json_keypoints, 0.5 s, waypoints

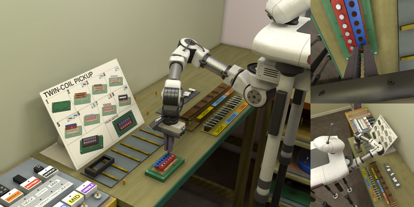R 460 344 72, 0 0 -100, 100 0 0, 7. Base. Camera -175 1440 910, 48 -75 -45, -83 -55 3
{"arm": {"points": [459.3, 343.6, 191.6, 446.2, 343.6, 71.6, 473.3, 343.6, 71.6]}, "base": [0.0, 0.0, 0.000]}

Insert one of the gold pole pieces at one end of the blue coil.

{"arm": {"points": [459.3, 343.4, 178.9, 449.6, 343.5, 58.9, 469.6, 343.5, 59.0]}}
